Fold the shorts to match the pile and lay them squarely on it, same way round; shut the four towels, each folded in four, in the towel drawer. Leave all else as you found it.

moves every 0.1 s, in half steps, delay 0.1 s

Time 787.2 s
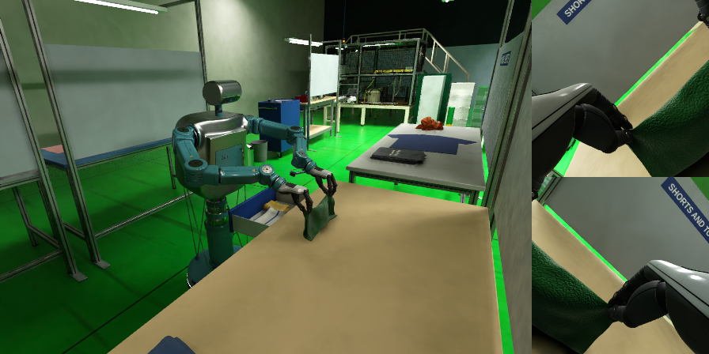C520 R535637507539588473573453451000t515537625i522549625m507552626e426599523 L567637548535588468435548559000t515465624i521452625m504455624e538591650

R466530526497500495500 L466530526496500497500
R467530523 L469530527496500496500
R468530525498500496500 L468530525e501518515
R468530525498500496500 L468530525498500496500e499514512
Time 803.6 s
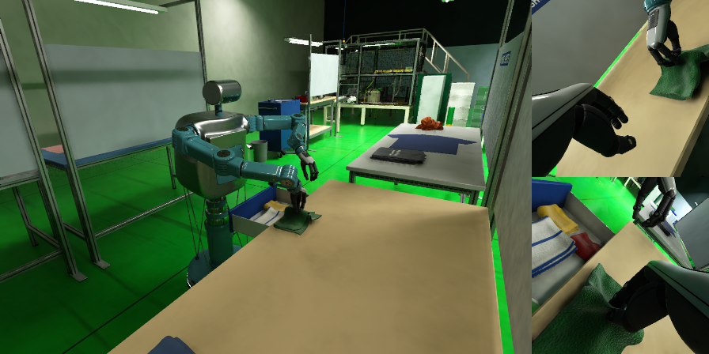C520 R531650541500600500560500580005t515530625i522549625m506551626e453594541 L551635596511598483448520583024t515473625i521434625m504434626e546579696

R496440502
R492442502
R489442501498500501500
R485444501496500502500e481466476
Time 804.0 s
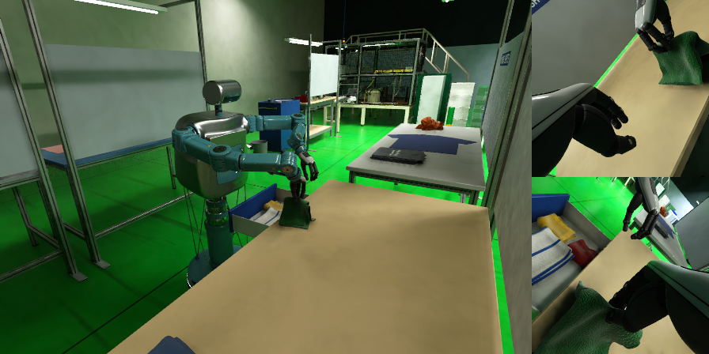C520 R530637541499600499560501580005t515530625i522549625m506551626e451588537 L552635596511598483448520583024t515473625i521434625m504434626e546579696

R481446503496498504500
R472454503494498505500
R470462502494498505500
R471472501496500504500
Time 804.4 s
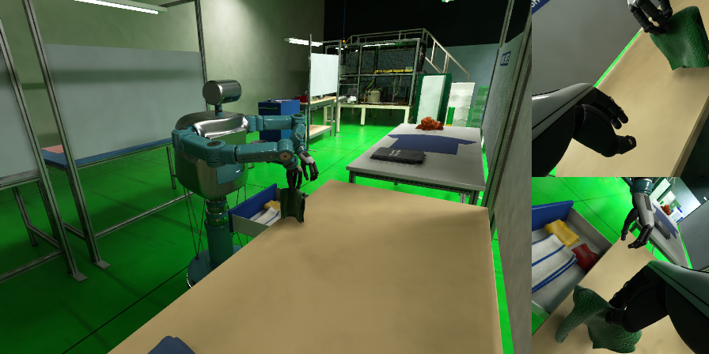C520 R525627542496600495560506580005t515530625i521549625m506550626e446582532 L552635596511598483448520583024t515473625i521434625m504434626e546579696

R477480503497500504500
R487490500
R496498500
hold
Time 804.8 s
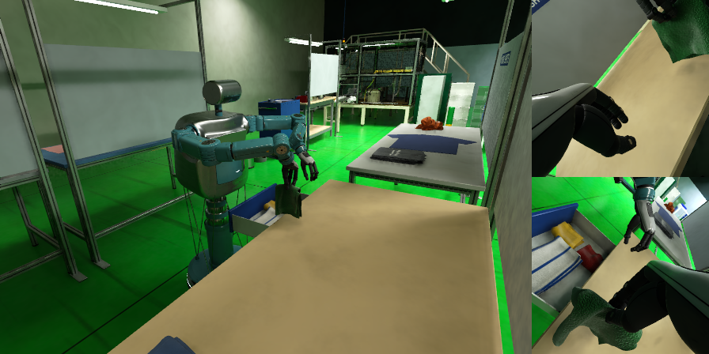C520 R521623542495600493559509580005t515530625i521549625m506550626e442579529 L551635596511598483448520583024t515473625i521434625m504434626e546579696

hold
hold
hold
hold
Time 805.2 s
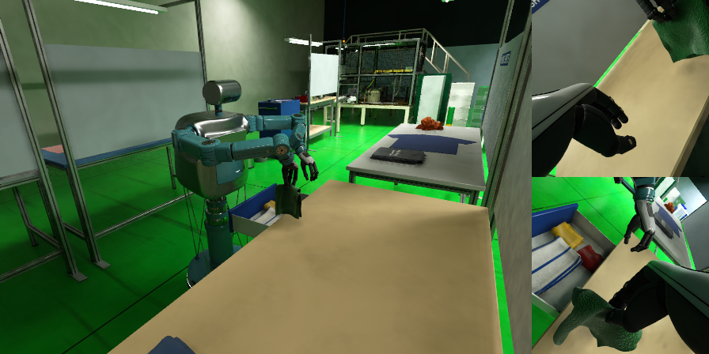C520 R521623542495600493559509580005t515530625i521549625m506550626e442580529 L552635596511598483448520583024t515473625i521434625m504434626e546579696

hold
hold
hold
hold
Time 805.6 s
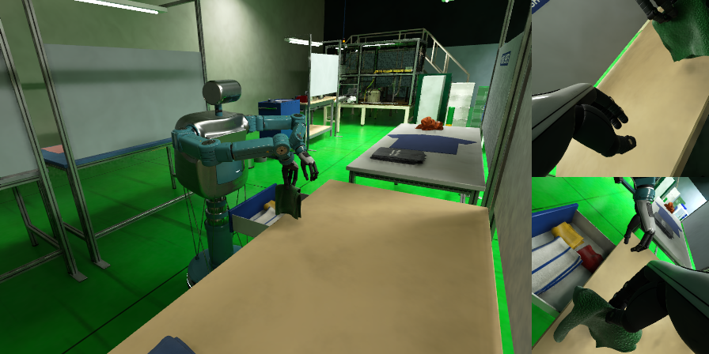C520 R521623542495600493559509580005t515530625i521549625m506550626e442580529 L552635596511598483448520583024t515473625i521434625m504434626e546579696

hold
hold
hold
hold
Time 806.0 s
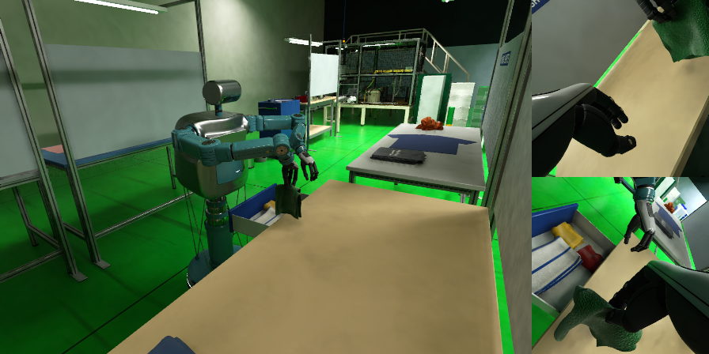C520 R521623542495600493559509580005t515530625i521549625m506550626e442580529 L552635596511598483448520583024t515473625i521434625m504434626e546579696

hold
hold
hold
hold
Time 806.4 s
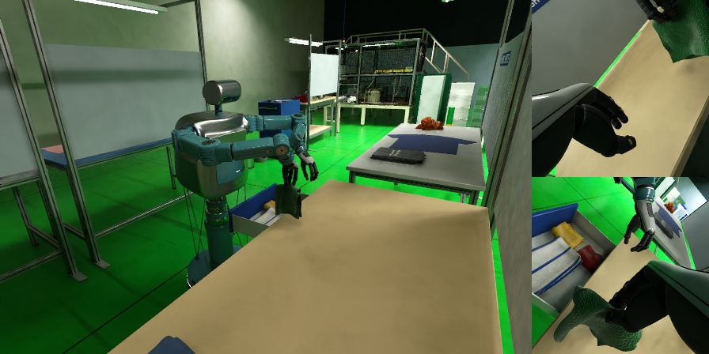C520 R521623542495600493559509580005t515530625i521549625m506550626e442580529 L552635596511598483448520583024t515473625i521434625m504434626e546579696

hold
hold
hold
hold
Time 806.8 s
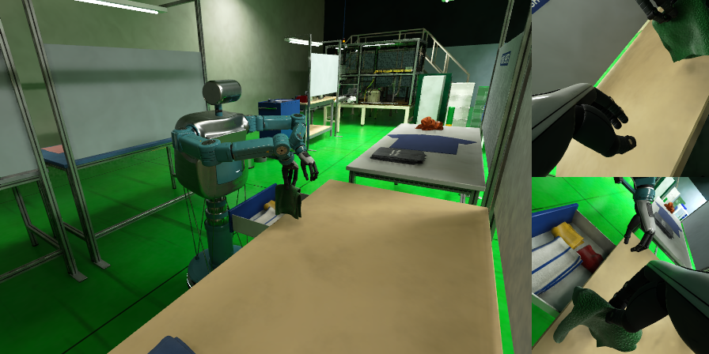C520 R521623542495600493559509580005t515530625i521549625m506550626e442580529 L552635596511598483448520583024t515473625i521434625m504434626e546579696

hold
R490500503 L500500504
R478500504498498501500 L501500506
R470500506496498502500 L500498509
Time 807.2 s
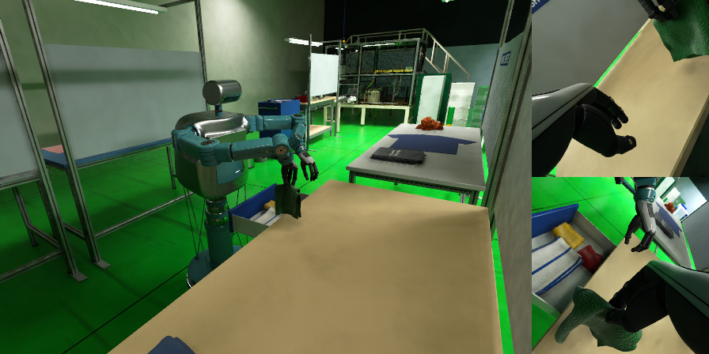C520 R520623542494600493559509580005t515530625i521549625m506550626e441580528 L552635597511598483448520583024t515473625i521434625m504434626e546579697

R468500507497500504500 L501498511499500498500
R464502509497500504500 L502498513497500499500
R460504509497498504500 L502500513
R457504508496498504500e462494481 L502498513
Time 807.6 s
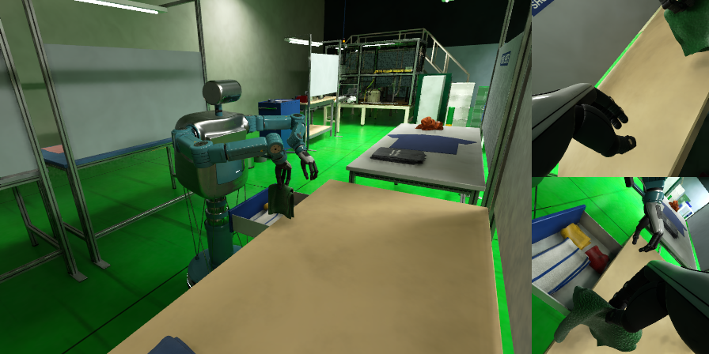C520 R513623543493599490559512580005t515530625i521549625m506550626e435580524 L552635599511598482448522583024t515473625i521434625m504434626e546580699

R453504510496498504500e462492481 L503498514499500498500
R450506511496498504500e460496482 L501498515
R448508512496498504500e458500483 L499500516497500499500
R445510511496500504500e456498484 L502500517
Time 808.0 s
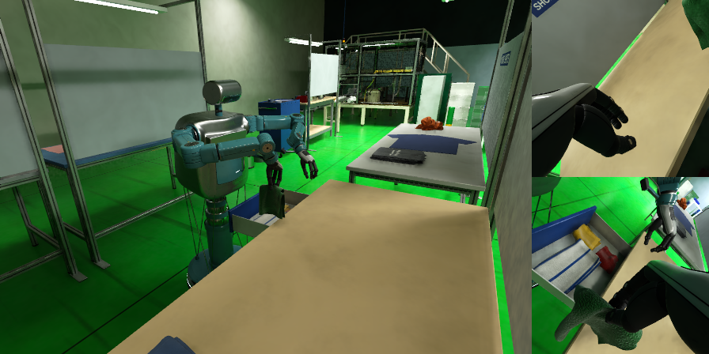C520 R502625545490599486557517580005t515530625i521549625m506550626e427579520 L552634602512597481449523583024t515473625i521434625m504434626e545580702

R442512513494500505500 L503500519497500499500
R440514514494498505500 L502498521
R438516515494498505500 L502498521499500498500
R437520513494500505500 L502498521499500498500
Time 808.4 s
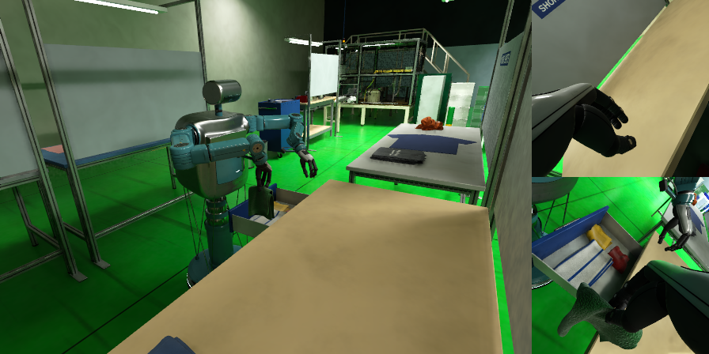C520 R490627548488598482556522580005t515529625i521548625m506550626e418579517 L552634606513597479449524582024t515473625i521434625m504434626e544580707

R438526510494500505500 L501500520497500499500
R441530511494500505500 L501500520497500499500
R444534512494500505500 L501500520497500499500
R447538515493500508500 L502500521497500499500
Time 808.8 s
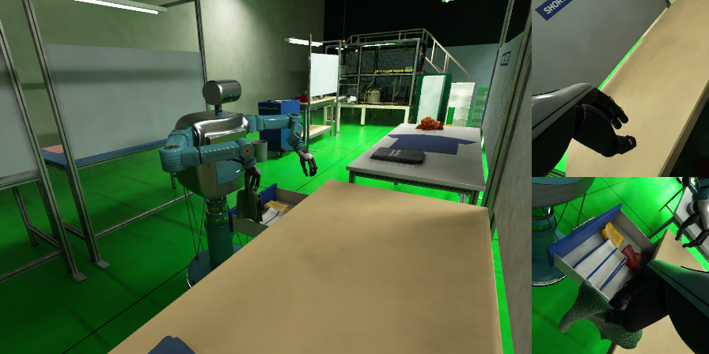C520 R477633550484596477556528578005t515529625i521548625m506549625e408580515 L553634610514596478449526582024t515473625i521434625m504434626e542580712

R453544517493500508500 L502500521
R463552520492500506500e491510500 L502500521499500498500
R474558520490500507500 L501500520498500496500
R483562520490500507500t505544479 L501500520
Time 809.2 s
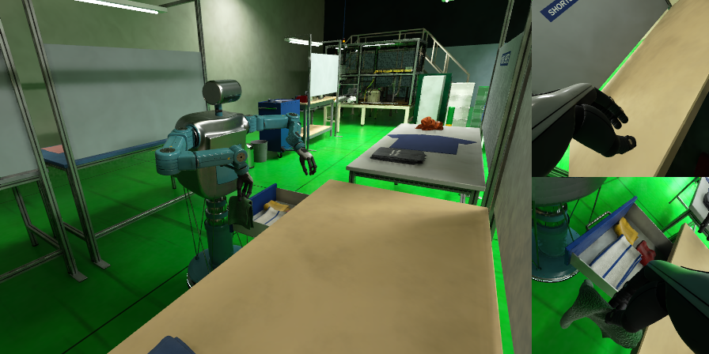C520 R468643554480594472554535577005t515529625i521548625m506549625e404583515 L553634615515596476449528582024t515473625i521434625m504434626e539581717

R488566517492500506500 L502500521497500499500
R491564518492498506500 L500500522
R495560522490498507500 L499500521497500499500
R511548535490500507500 L501502520497500499500
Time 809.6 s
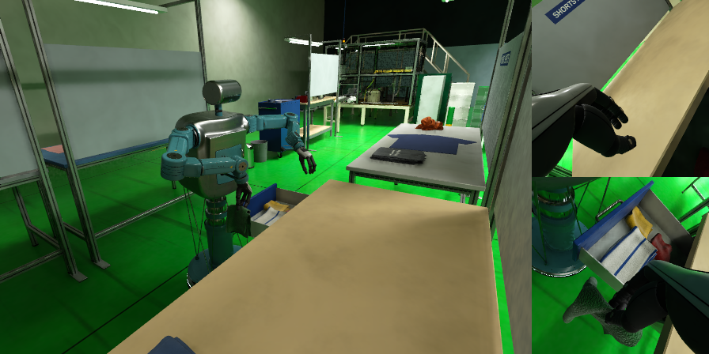C520 R465656557475590465552543574005t515529625i521548625m506549625e407588516 L553634619516595475450530581024t515473625i521434625m504434626e537581722

R528534547492500506500 L502502521497502499500
R539524552493500504500 L502502521497502499500
R542520553495500503500e577514529 L500502522496502497500
R540520554495500503500 L499504521496502497500
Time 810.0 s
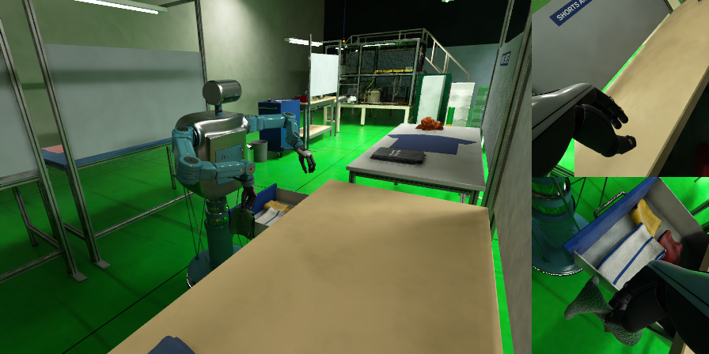C520 R471663567472587460550549571005t515529625i521547625m506549625e421594520 L553634623517595472451532581024t515473625i521434625m504434626e534581727

R539522552495500503500 L499504521497502499500
R538526550496500504500 L499504521497504499500
R538528550496500504500 L499506521497504499500
R536530551495500503500 L501508520497502499500
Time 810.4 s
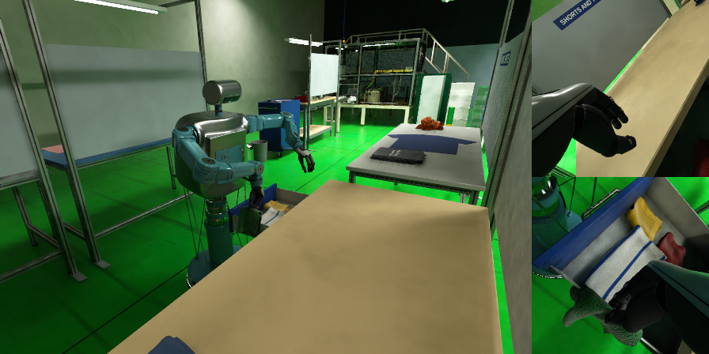C520 R479668578469585457549553570005t515528625i521547625m506548625e435598528 L553635628517594470453535581024t515473625i521434625m504434626e530581732

R536530549495500503500 L501506520496502497500
R536532549495500503500 L499506521496502497500
R536532549495500503500 L499508521497502499500
R535532548 L500508518497502499500
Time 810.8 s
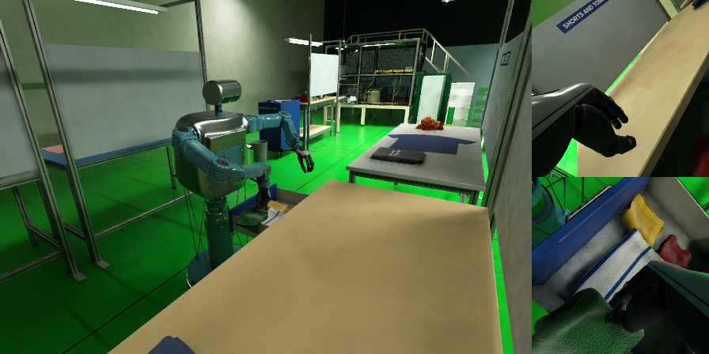C520 R486675588467582454547557567005t515528625i521547625m506548625e447603538 L553636632518593467455537581024t515473625i521434625m504434626e526581737

R533532544498500501500 L500508518497502499500
R529530541498500501500e533512553 L499508516497502499500
R528528539496498502500e530512552 L499508516497502499500
R528524538e520522550 L499506516497502499500
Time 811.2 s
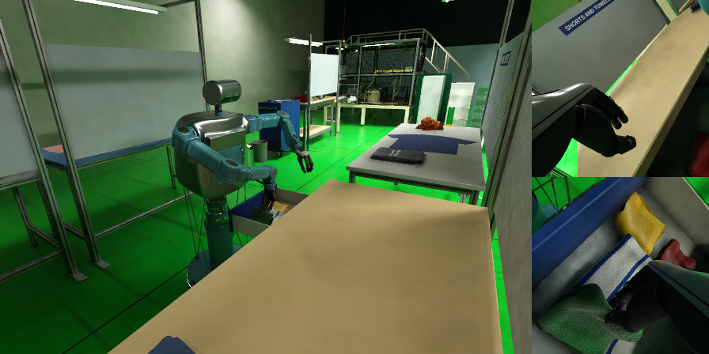C520 R493681597465581452547559566005t515528625i521547625m506548625e455607550 L553638635519592465456539581024t515473625i521434625m504434626e523581740

R524522535498500501500e511534548 L500506513497502499500
R522520531e505534547 L499506512499502498500
R521520530498500501500e503532547 L499506512499502498500
R520516526e502528546 L500506509
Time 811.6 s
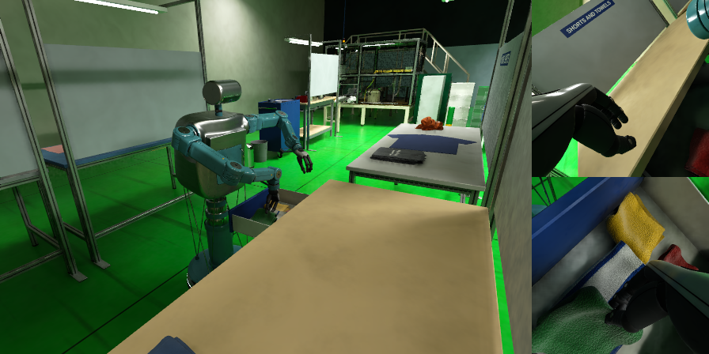C520 R498686604465580451546560565005t515528625i521547625m506548625e458613561 L553639638519591464458541581024t515473625i521434625m504434626e521580742

R519514524e501526542 L500506509498502501500
R517512521497500499500e501520538 L499504507
R513510518e503514532 L499504507499500498500
L500502504499500498500
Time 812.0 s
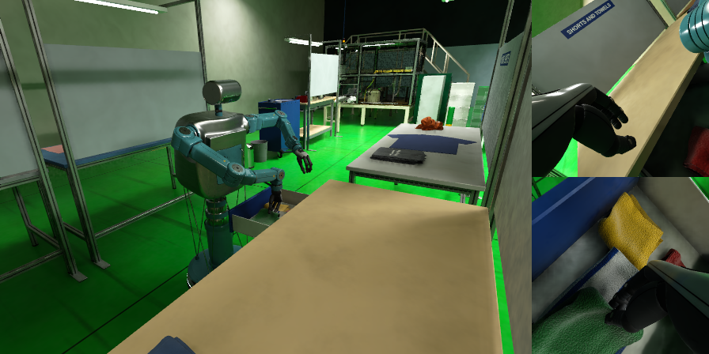C520 R502689609464579450546561564005t515528625i521547625m506548625e458618570 L553640640519591463459542581024t515473625i521434625m504434626e519580743

R502500504
hold
L500500500
hold
R500502500t505543481i497478487m499489494
R502502499t503529489i499492495m499499497
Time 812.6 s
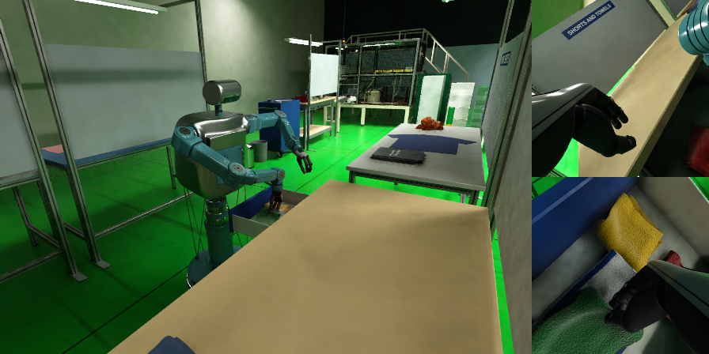C520 R502689610465579450546561564005t515528625i521547625m506548625e458619572 L553640640519591462459542581024t515473625i521434625m504434626e519580744

R503504501t501509497i500512501m499513500e495510509
R502504504t500497499i500519501m499514500e495514512
R501506502i499519500m498516501e495512512
R503504501500498500500t500492501i499515499m499511501
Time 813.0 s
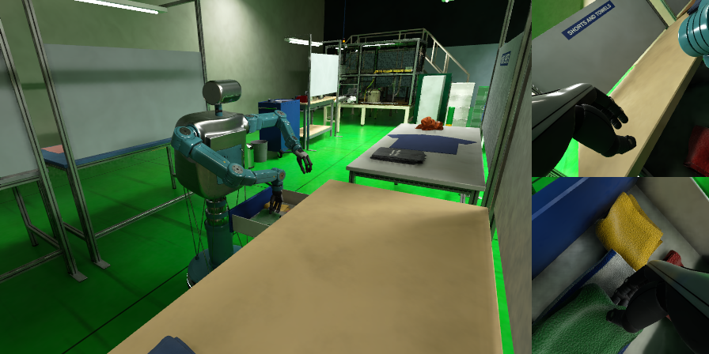C520 R502690611464579450546561564012t515532624i522558625m505559624e457621573 L553640640519591462459542581024t515473625i521434625m504434626e519580744

R501504502t500497501i500505500m499505501
R501504502i500499500
Rm500499500
Ri500498500
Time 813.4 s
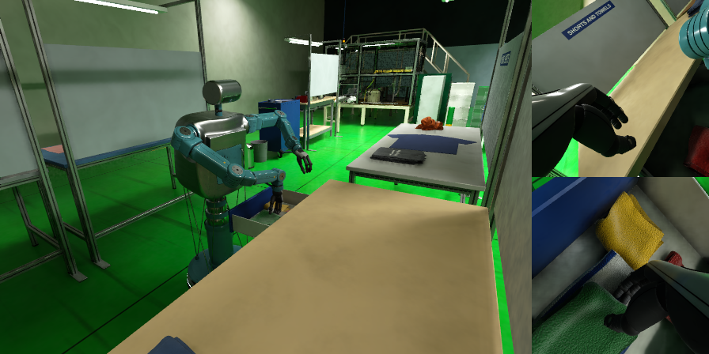C520 R503691611465579450545561565030t515525625i521570625m504569626e457621575 L553640640519591462459542581024t515473625i521434625m504434626e519580744

hold
hold
R506492508
R512480516504500498500
R515470522505502497500
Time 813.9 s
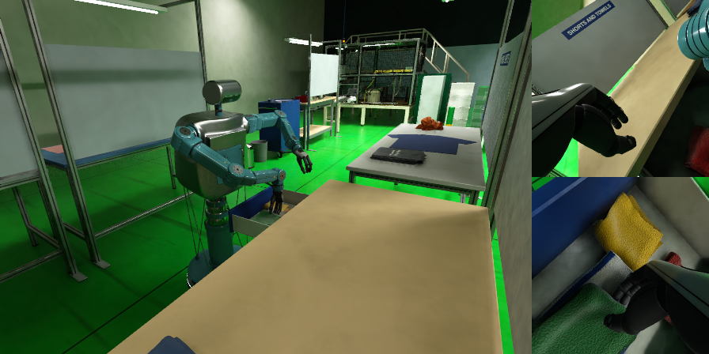C520 R504690612465579450545561565028t515525625i521568625m504568626e457621575 L553640640519591462459542581024t515473625i521434625m504434626e519580744

R514464520506502495500
R510456511510504493500
R504448498514506488500
R501442488516508488500e489488436
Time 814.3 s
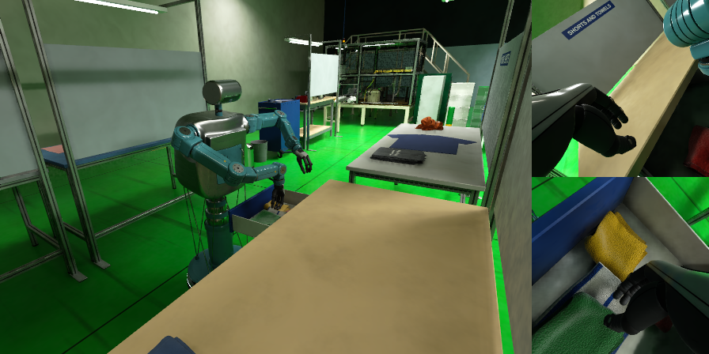C520 R506682615468584456549555568028t515525625i521568625m504568626e459619574 L553640640519591462459542581024t515473625i521434625m504434626e519580744

R499436485517510485500e490476431
R498436483519512484500e481484436
R497438479519514484500e472498443
R493444472515518486500
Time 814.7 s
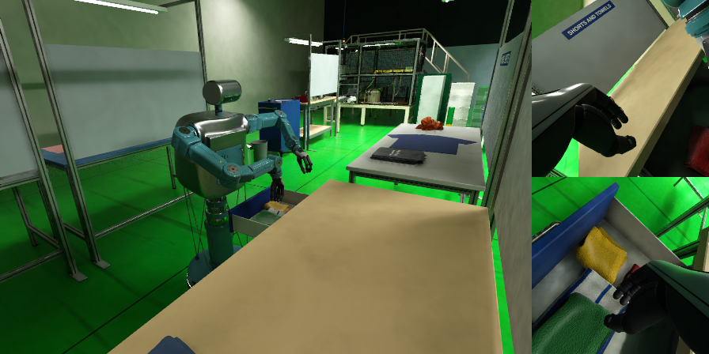C520 R506669613475592470560539570028t515525625i521568625m504568626e456616560 L553640640519591462459542581024t515473625i521434625m504434626e519580744

R489450465513522487500
R481452458511524486500
R475454450511524486500
R472456443511524486500
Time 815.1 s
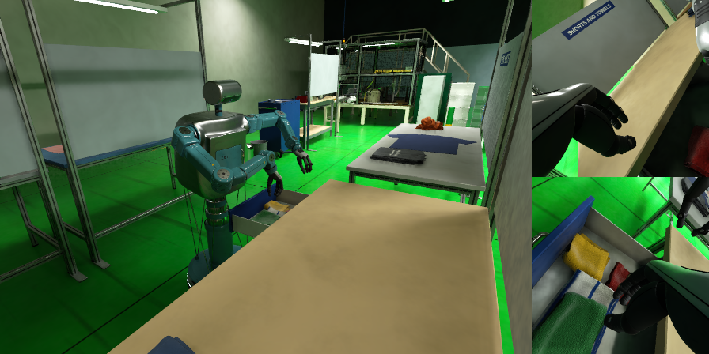C520 R504658605482597482574525562028t515525625i521568625m504568626e448617549 L553640640519591462459542581024t515473625i521434625m504434626e519580744

R470460439511522486500
R467464438511522486500
R467470438509524487500
R468474440509524487500
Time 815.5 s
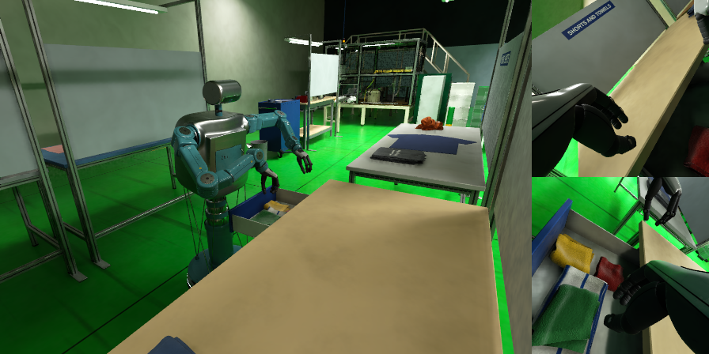C520 R497650593491599493586512550028t515525625i521568625m504568626e434617536 L553640640519591462459542581024t515473625i521434625m504434626e519580744

R470478444509524487500
R473480444506524486500
R473484444502526486500
R471486445502526486500
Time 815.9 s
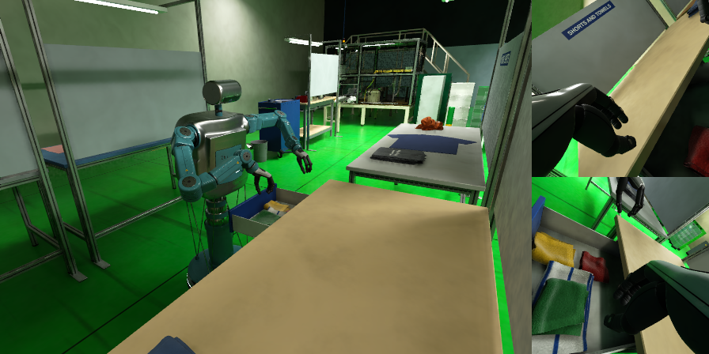C520 R492645581501600499594500534028t515525625i521568625m504568626e418617528 L553640640519591462459542581024t515473625i521434625m504434626e519580744

R471486445502526486500
R473486444500526487500
R473486444500526487500
R471488445502526486500
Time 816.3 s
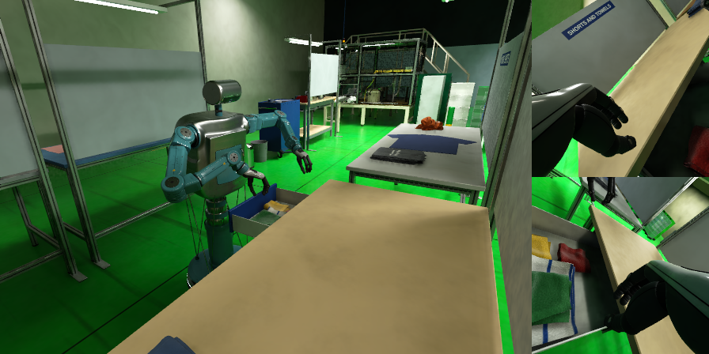C520 R486642569511599499598489515028t515525625i521568625m504568626e402616524 L553640640519591462459542581024t515473625i521434625m504434626e519580744

R471490445502526486500
R474492448500524487500
R476494452499522489500
R476496456499520489500
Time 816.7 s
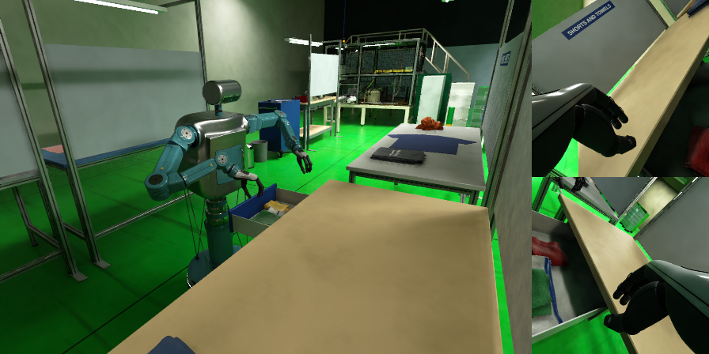C520 R481640558521598497598479497028t515525625i521568625m504568626e387612523 L553640640519591462459542581024t515473625i521434625m504434626e519580744

R478496460502520490500
R481498462502518490500
R484500468500514491500
R487500473499512494500
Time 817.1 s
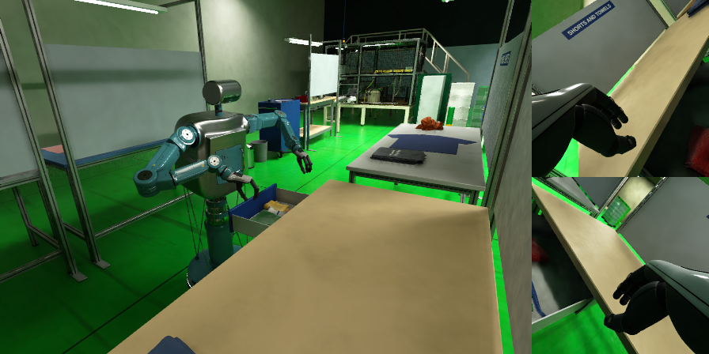C520 R477639549527596494595472484028t515525625i521568625m504568626e376608524 L553640640519591462459542581024t515473625i521434625m504434626e519580744

R488500477500510496500
R493500486
hold
hold
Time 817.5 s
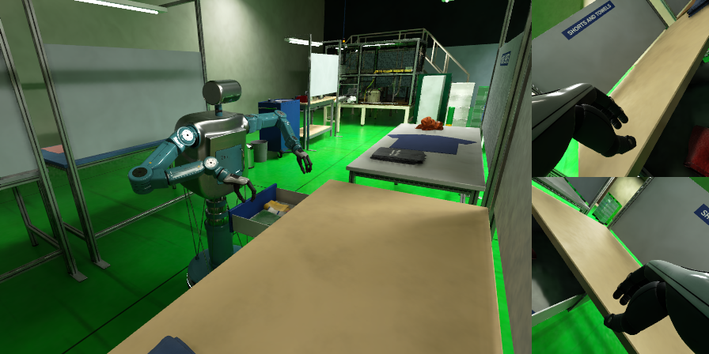C520 R475639545530595493593470479028t515525625i521568625m504568626e371605524 L553640640519591462459542581024t515473625i521434625m504434626e519580744

hold
B497499500
B487497500
B473495500
B460492500
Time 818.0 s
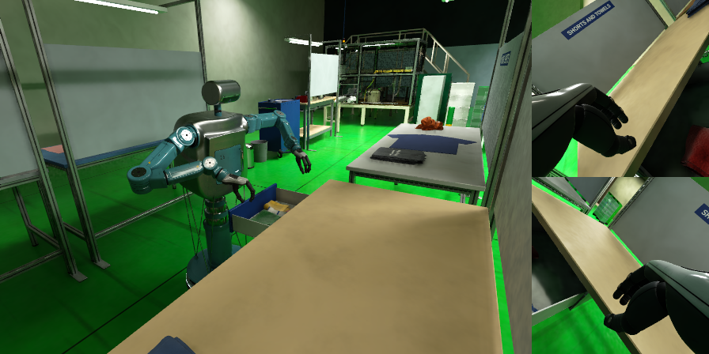C520 R472639547529595493593470479028t515525625i521568625m504568626e369605525 L550641641519591463459542581024t515473625i521434625m504434626e517580744

B450490499
B443488499
B441488500
B444489500
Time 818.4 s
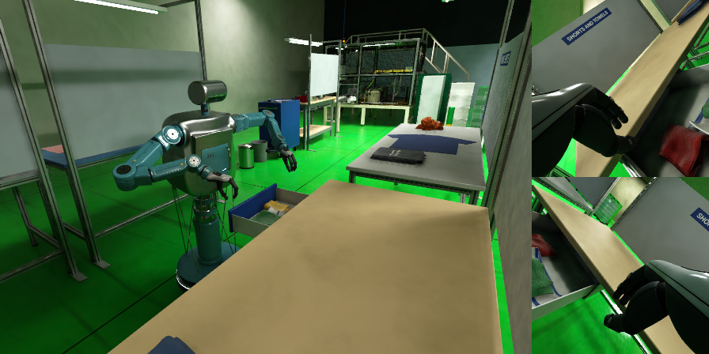C520 R451639557529595493593470479028t515525625i521568625m504568626e350605535 L529640652519591462459542581024t515473625i521434625m504434626e498580754

B450490499
B458491499
B470494500
B484497500
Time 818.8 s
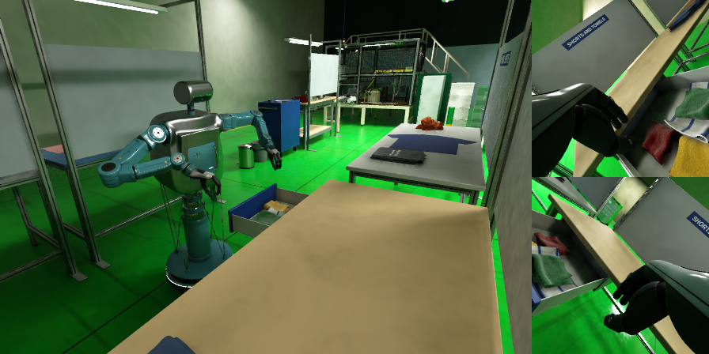C520 R431639567530595493593469478028t515525625i521568625m504568626e329605545 L510640661519591462460542581024t515473625i521434625m504434626e478580764

hold
hold
hold
hold
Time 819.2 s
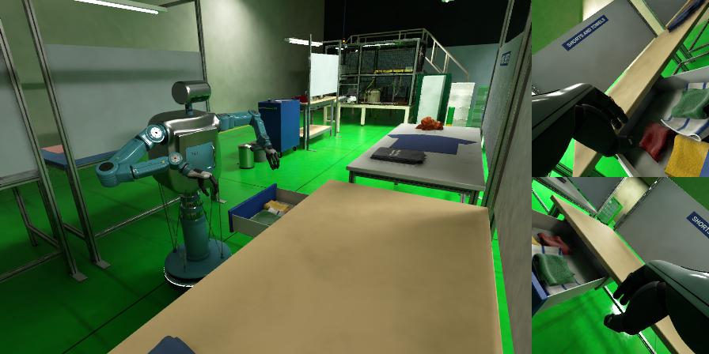C520 R430639567529595493593470478028t515525625i521568625m504568626e326605547 L508640662519591462459542581024t515473625i521434625m504434626e474580766

hold
hold
L487508502497496499500t500502500i500497500m500498500
L473516504494492496500t500508500i500492500m500492500
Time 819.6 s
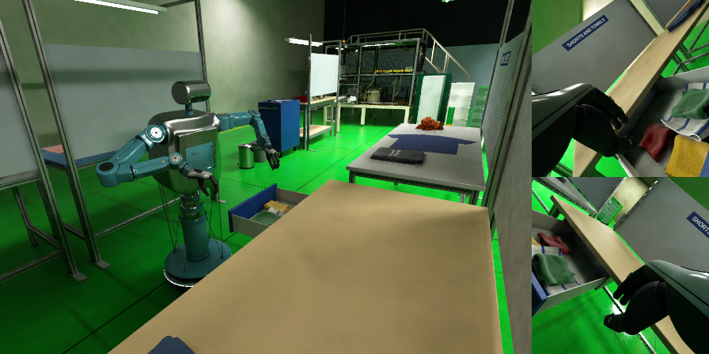C520 R430639568529595493593470478028t515525625i521568625m504568626e326605547 L508640662519591462459542581024t515473625i521434625m504434626e474580766

L462524505490490494500
L455528504489488492500
L445534503487486493500
L439538499485484492500
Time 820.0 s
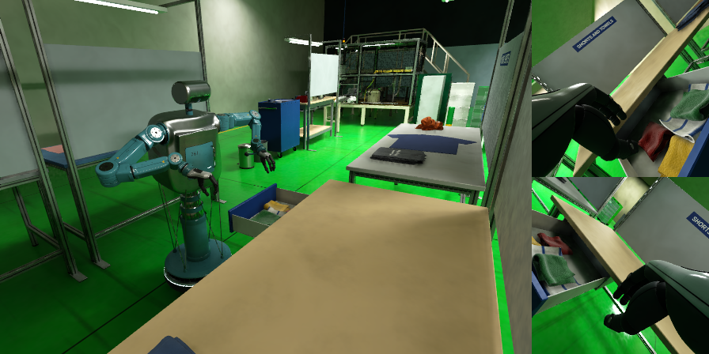C520 R430639568529595493593470478028t515525625i521568625m504568626e326605547 L500646663527587458455550574039t515480625i521426625m504426626e474581766

L436538498484482490500e544536454
L437540495486482489500e544558445
L437540494488484490500
L436540492491484491500
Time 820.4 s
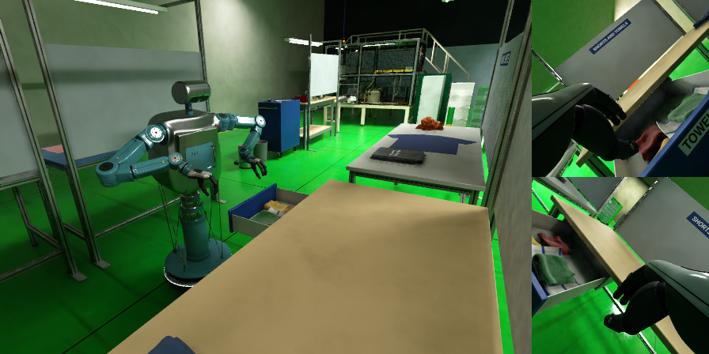C520 R430639568529595493593470478028t515525625i521568625m504568626e326605547 L487654662538580453450560562039t515480625i521426625m504426626e482589757

L437540491491484491500
L439540490491484491500
L442544487491484491500e479606441
L446548482491484491500e460606451
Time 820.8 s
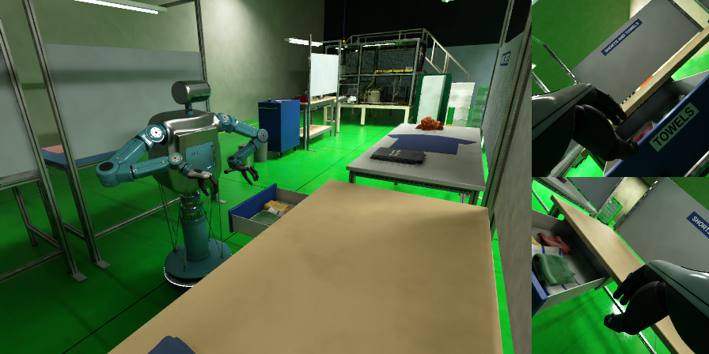C520 R430639568529595493593470478028t515525625i521568625m504568626e326605547 L474662660548574452448568552040t515480625i521426625m504426626e486608743

L456554479491484491500e450596458
L466558477493486490500e445582462
L473556478494490492500e445564476
L480550483496492496500e450548485
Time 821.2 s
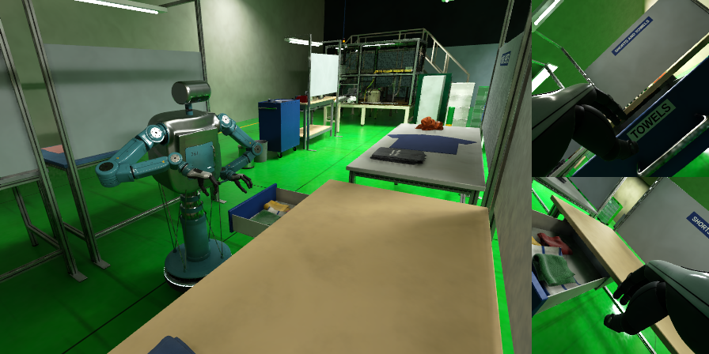C520 R430639568529595493593470478028t515525625i521568625m504568626e326605547 L465673655558567454448574542040t515480625i521426625m504426626e476629733

L487542488498494496500e458536492
L491532491498494496500e470526493
L496518496
hold
